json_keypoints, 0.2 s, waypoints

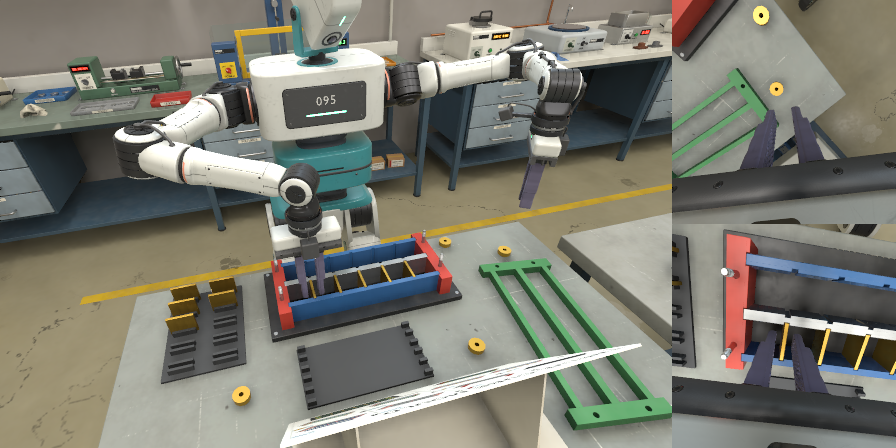R 457 -115 884, 0 1 -100, -1 100 1, 23. L 409 410 983, 0 0 -100, -84 55 0, 23. Base. Camera 1024 -175 1464, -79 17 -59, 24 97 -4
{"right": {"points": [457.4, -115.8, 1004.1, 457.4, -136.7, 884.0, 457.0, -93.4, 884.2]}, "left": {"points": [408.9, 409.9, 1103.1, 390.7, 422.1, 983.1, 426.9, 398.4, 983.0]}, "base": [0.0, 0.0, 0.000]}

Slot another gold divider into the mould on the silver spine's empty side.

{"right": {"points": [457.0, -119.3, 1036.2, 456.8, -140.3, 916.1, 457.0, -97.0, 916.3]}, "left": {"points": [408.9, 409.9, 1103.2, 390.7, 422.1, 983.2, 426.9, 398.4, 983.1]}}
